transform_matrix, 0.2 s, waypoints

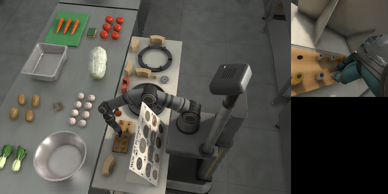R 492 92 51, 0 0 -100, -71 70 0, 8, tips 13 27 105, 18 46 106, 4 48 106. Base. Camera 181 781 1560, 10 -55 -83, -99 -16 -1
matrix: -0.701 -0.713 0.003 0.492 -0.713 0.701 0.003 0.092 -0.004 0.000 -1.000 0.051; gripper: 0.008; thumb: 0.013 0.027 0.105; index: 0.018 0.046 0.106; middle: 0.004 0.048 0.106
base: 0.000 0.000 0.000

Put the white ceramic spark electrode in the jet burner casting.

matrix: -0.701 -0.713 -0.001 0.492 -0.713 0.701 -0.003 0.092 0.003 -0.002 -1.000 0.050; gripper: 0.000; thumb: 0.013 0.036 0.103; index: 0.017 0.041 0.104; middle: 0.004 0.048 0.105
base: 0.000 -0.001 -0.001
